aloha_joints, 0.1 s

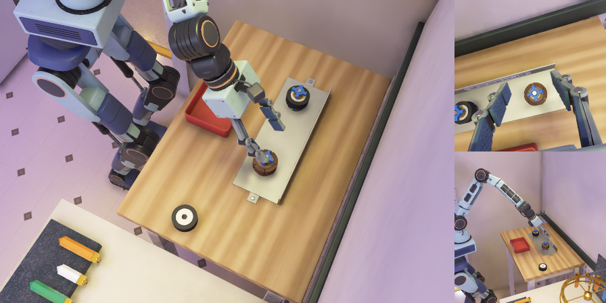R joints 0 33 -47 106 73 37 101, 568 -311 156, 55 -13 -82, -22 -97 0, 72. Torso joints 367. Camera 585 -753 985, -10 43 -90, 97 24 0
[-0.006, 0.583, -0.817, 1.846, 1.282, 0.644, 1.766, 0.52, 0.367]

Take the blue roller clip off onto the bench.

[-0.001, 0.588, -0.809, 1.849, 1.293, 0.638, 1.755, 0.52, 0.367]
